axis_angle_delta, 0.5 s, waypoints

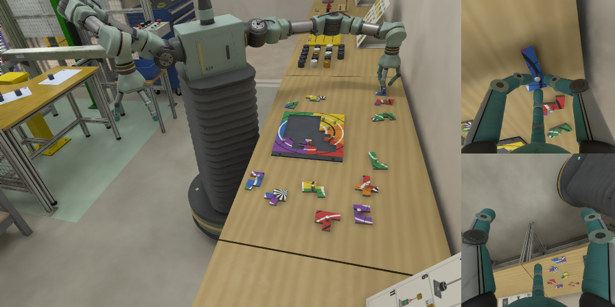R 361 -375 1081, 0 0 -100, 0 100 0, 142, tips 0 -82 147, 71 41 147, -71 41 147. L 303 768 869, 0 0 -100, 49 87 0, 22, tips 0 19 146, 17 -9 147, -17 -9 146. Base. Camera 1393 -356 1578, -77 21 -60, 34 93 -11

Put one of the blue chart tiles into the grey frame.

right position: 0.0 0.0 0.0; rotation: 0.67 -0.74 -0.03 0.1
left position: 0.0 -0.3 -1.4; gripper: 1.8; thumb: 0.0 -0.3 0.0; index: -0.4 0.2 0.0; middle: 0.3 0.1 0.0
base: 0.0 0.0 0.0
